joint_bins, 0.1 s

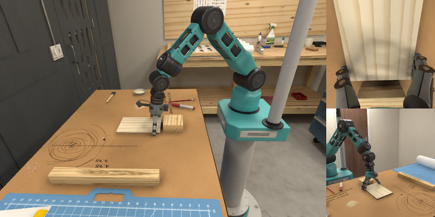R joints -24 39 105 5 30 109, 492 189 9, 14 -2 -99, 5 -100 3, 106, tips 0 -74 116, 19 71 118, 0 70 119, -19 70 118. Camera 390 940 506, 7 -88 -48, -100 -6 -3

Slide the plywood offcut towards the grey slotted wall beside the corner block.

128 127 128 128 129 128 255 128 128 128 128 128 127 128 128 127 128 128 128
